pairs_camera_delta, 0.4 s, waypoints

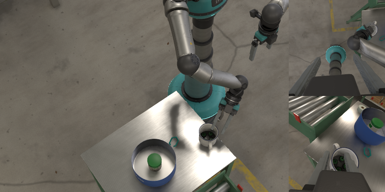R 323 146 1821, -34 88 34, -91 -40 12, 36. L 455 -174 1630, 7 49 87, -81 53 -24, 80. Camera 1803, -7 -49 -87

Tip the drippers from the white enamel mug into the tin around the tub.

R: position x=-2 y=+14 z=+15 rotation rx=+0.0 ry=-0.1 rz=-0.1 | L: position x=+0 y=+0 z=+0
